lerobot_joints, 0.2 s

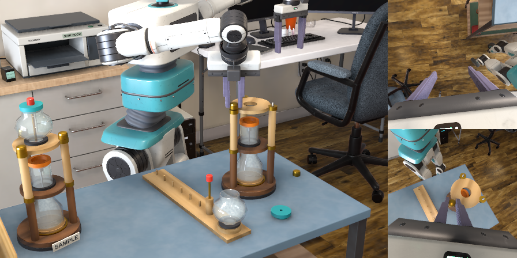R joints 118 60 -107 78 -50 101 -89, 449 -321 281, -16 44 -88, 93 36 0, 22. L joints 118 71 -97 105 -76 106 2, 400 381 258, 0 1 -100, -54 -84 0, 100. Torso joints 392. Base. Camera 950 -1609 779, -40 83 -39, 90 43 -2
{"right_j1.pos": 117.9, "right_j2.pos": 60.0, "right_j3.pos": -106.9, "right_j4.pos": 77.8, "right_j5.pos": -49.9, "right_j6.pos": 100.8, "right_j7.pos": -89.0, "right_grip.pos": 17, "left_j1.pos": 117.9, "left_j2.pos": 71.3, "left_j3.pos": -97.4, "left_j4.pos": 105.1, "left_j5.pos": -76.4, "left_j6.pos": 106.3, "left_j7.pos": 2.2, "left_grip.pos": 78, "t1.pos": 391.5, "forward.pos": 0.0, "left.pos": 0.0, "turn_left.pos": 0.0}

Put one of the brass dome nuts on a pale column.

{"right_j1.pos": 117.8, "right_j2.pos": 60.1, "right_j3.pos": -106.9, "right_j4.pos": 77.9, "right_j5.pos": -49.9, "right_j6.pos": 100.7, "right_j7.pos": -89.1, "right_grip.pos": 25, "left_j1.pos": 117.9, "left_j2.pos": 71.3, "left_j3.pos": -97.4, "left_j4.pos": 105.1, "left_j5.pos": -76.4, "left_j6.pos": 106.3, "left_j7.pos": 2.2, "left_grip.pos": 78, "t1.pos": 391.4, "forward.pos": 0.0, "left.pos": 0.0, "turn_left.pos": 0.0}
